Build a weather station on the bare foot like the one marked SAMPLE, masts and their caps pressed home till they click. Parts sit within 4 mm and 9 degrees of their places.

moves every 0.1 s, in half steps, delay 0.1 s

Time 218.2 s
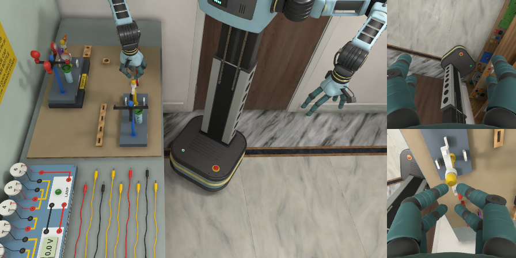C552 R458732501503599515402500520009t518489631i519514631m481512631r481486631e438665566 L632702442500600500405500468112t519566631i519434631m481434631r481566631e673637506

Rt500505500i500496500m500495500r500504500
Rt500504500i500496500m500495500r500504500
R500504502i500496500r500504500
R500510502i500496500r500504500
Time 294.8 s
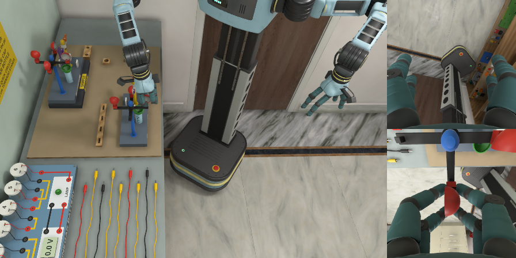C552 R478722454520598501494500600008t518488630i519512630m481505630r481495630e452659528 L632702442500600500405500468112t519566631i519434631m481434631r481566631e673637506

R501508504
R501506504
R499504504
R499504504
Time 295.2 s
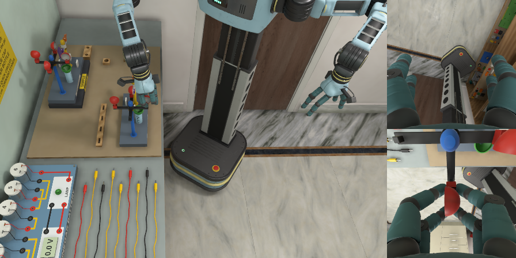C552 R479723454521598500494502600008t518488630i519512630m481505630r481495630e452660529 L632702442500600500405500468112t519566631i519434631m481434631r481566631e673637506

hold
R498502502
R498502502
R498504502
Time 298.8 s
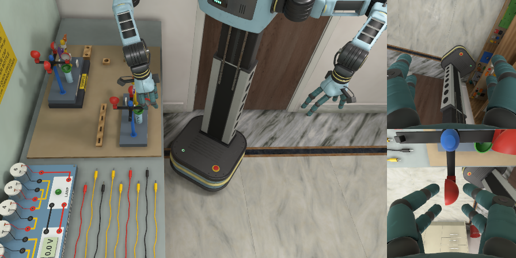C552 R479721454520598499494502600033t518475631i519524631m481524631r481476631e452659529 L632702442500600500405500468112t519566631i519434631m481434631r481566631e673637506

R495432523
R488456556
R483486593502498498500
R478516616500484500500
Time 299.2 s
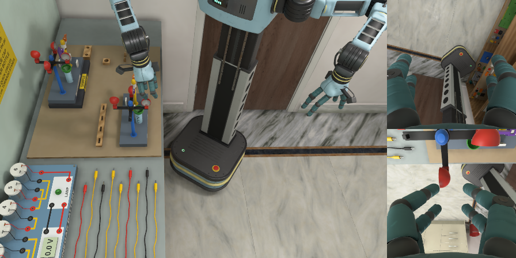C552 R478711459520598499494502600033t518475631i519524631m481524631r481476631e448654532 L632702442500600500405500468112t519566631i519434631m481434631r481566631e673638506

R475532627500470502500
R477540628503456504500
R477544628503452504500
R477544626503450504500
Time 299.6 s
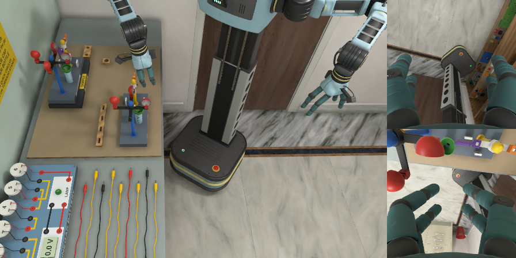C552 R474716479519598502477502597033t518475631i519524631m481524631r481476631e440655548 L632702442500600500405500468112t519566631i519434631m481434631r481566631e673638506

R477544626501450504500
R475544627501450504500
R475544627501448504500
R475544627500448502500
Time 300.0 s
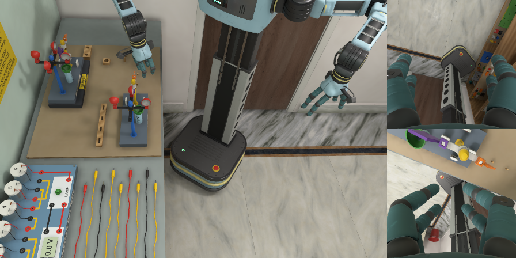C552 R470724500515599507451502587033t518475631i519524631m481524631r481476631e436656565 L632702442500600500405500468112t519566631i519434631m481434631r481566631e673638506

R475544627498450502500
R475544625498450502500
R475542625499450504500
R474542623499450504500
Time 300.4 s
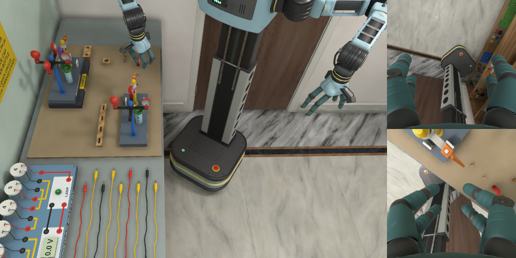C552 R465731520511599509428502569033t518475631i519524631m481524631r481476631e437655583 L632702442500600500405500468112t519566631i519434631m481434631r481566631e673638506

R472542623499450504500
R474542623498450502500
R472542621498450502500
R472544619496452503500
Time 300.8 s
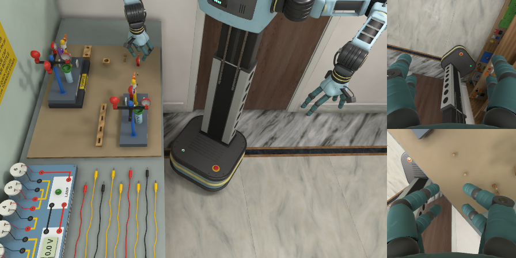C552 R460738541506599510411501545033t518475631i519524631m481524631r481476631e442652601 L632702442500600500405500468112t519566631i519434631m481434631r481566631e673638506

R472546619496452503500e551464580
R473552613496452503500e547466564
R476558602496452503500e537474545
R481562583498456500500e519486524
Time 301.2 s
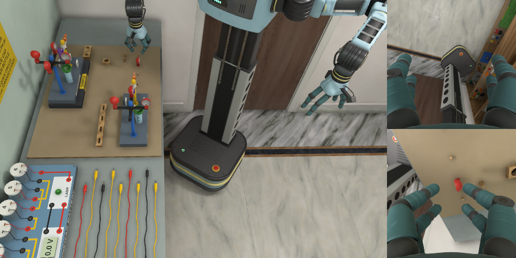C552 R455747560502600508402500519033t518475631i519524631m481524631r481476631e450646615 L632702442500600500405500468112t519566631i519434631m481434631r481566631e673637506

R484564563498462500500
R489558540498472500500
R493548523498478500500
R495530511
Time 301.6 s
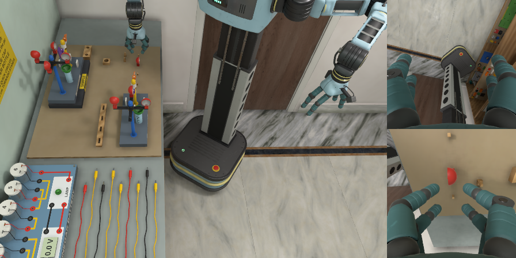C552 R453757570500600507400500498033t518475631i519524631m481524631r481476631e452645617 L632702442500600500405500468112t519566631i519434631m481434631r481566631e673638506

hold
hold
hold
hold
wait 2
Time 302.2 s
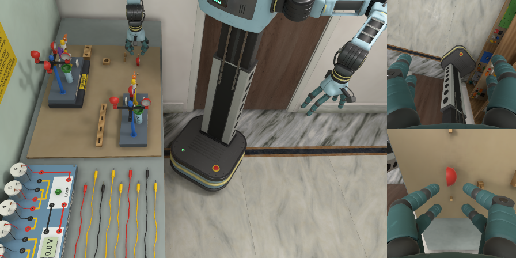C552 R452760571500600507400500494033t518475631i519524631m481524631r481476631e451646615 L632702442500600500405500468112t519566631i519434631m481434631r481566631e673638506

R502500498
R501500496
hold
hold
hold
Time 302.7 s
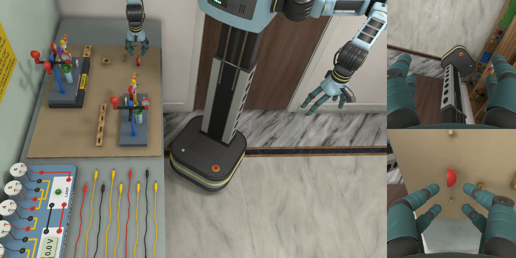C552 R452760570500600507400500494033t518475631i519524631m481524631r481476631e451646615 L632702442500600500405500468112t519566631i519434631m481434631r481566631e673638506

hold
R500526502
R502550502
R502570502
R500572502
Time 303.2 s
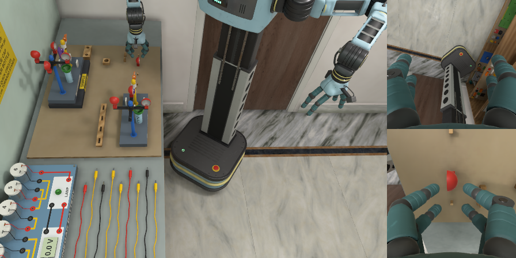C552 R453765571500600507400500494033t518475631i519524631m481524631r481476631e449648613 L632702442500600500405500468112t519566631i519434631m481434631r481566631e673638506

R500562502500498502500
R502546500
R502528502
hold
